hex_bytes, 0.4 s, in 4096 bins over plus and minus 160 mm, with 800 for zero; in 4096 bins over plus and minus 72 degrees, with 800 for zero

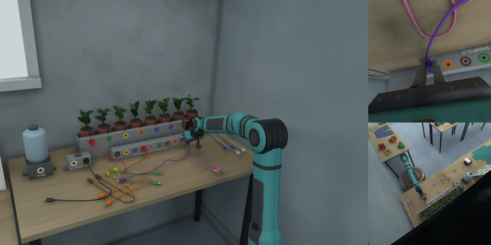R 62 856 1683, -33 75 58, -86 1 -50, 16. Camera 910, 2 40 92, 100 -5 0

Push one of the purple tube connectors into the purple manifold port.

800800800800800800FEE
